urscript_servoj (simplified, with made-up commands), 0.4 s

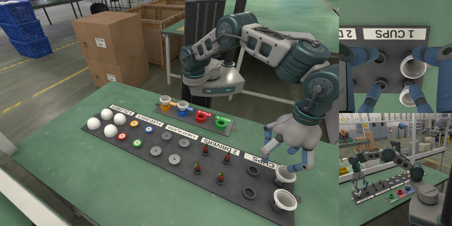R joints 41 -64 45 60 -1 75 11, 639 89 119, -1 0 -100, 97 22 -1, 77, tips 0 -48 157, 48 0 157, 0 48 157, -48 0 157. Torso joints 538. Base. Camera 926 -265 575, -75 3 -66, 7 100 -3
servoj([0.7145, -1.1228, 0.7893, 1.0480, -0.0110, 1.3132, 0.1922])
rq_move(132)
set_thumb([0.000, -0.048, 0.157])
set_index([0.048, 0.000, 0.157])
set_middle([0.000, 0.048, 0.157])
set_ring([-0.048, 0.000, 0.157])
set_torso([0.538])
set_base([0.000, 0.000, 0.0000])

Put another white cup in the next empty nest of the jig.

servoj([0.5910, -1.0019, 0.9321, 0.8898, 0.0019, 1.3191, 0.1807])
rq_move(131)
set_thumb([0.000, -0.049, 0.157])
set_ring([-0.049, 0.000, 0.157])
set_base([0.000, 0.000, 0.0001])
